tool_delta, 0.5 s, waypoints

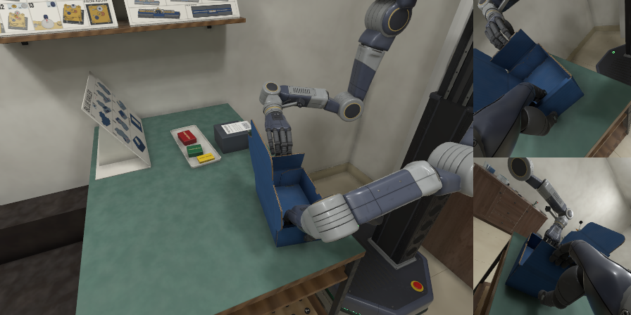R 139 477 698, 3 87 -49, 7 -49 -87, 59, tips 15 9 124, 21 83 125, 4 84 125, -13 85 122, -27 87 109. L 164 559 434, -1 100 1, 7 1 -100, 3, tips 17 -50 119, 20 -69 125, 4 -68 124, -13 -66 121, -27 -66 109. Base. Camera 1387, -1 57 82, 100 2 0

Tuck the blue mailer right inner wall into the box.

R500522547540504489501t500500500i500502501m500500499r500500500l500500500 L501501508499501498497t503473483i500522493m500508497r501504500l500499500 B500500500
